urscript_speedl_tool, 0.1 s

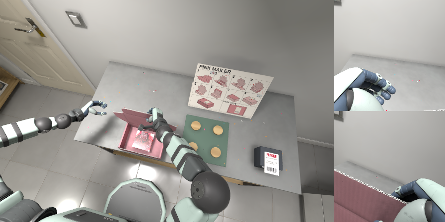R -92 764 296, -55 82 18, 24 -5 97, 20, tips 13 23 104, 17 56 105, 3 56 105, -11 56 102. L -331 801 351, 82 57 4, 14 -13 -98, 37, tips 12 -14 105, 17 -63 105, 4 -64 105, -11 -64 102. Base. Camera 1819, 0 92 39, 100 0 0

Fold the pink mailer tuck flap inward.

speedl(in_tool([-0.009, 0.016, 0.004, -0.55, 0.05, -0.38]), a=5) # right
rq_move(217) # right
set_thumb([0.000, 0.015, 0.000]) # right
set_index([0.000, -0.017, 0.000]) # right
set_middle([0.000, -0.016, 0.000]) # right
set_ring([0.000, -0.017, 0.000]) # right
speedl(in_tool([0.000, 0.000, 0.000, 0.00, 0.00, 0.00]), a=5) # left
rq_move(139) # left
set_thumb([0.000, 0.000, 0.000]) # left
set_index([0.000, 0.000, 0.000]) # left
set_middle([0.000, 0.000, 0.000]) # left
set_ring([0.000, 0.000, 0.000]) # left
set_base([0.000, 0.000, 0.00])
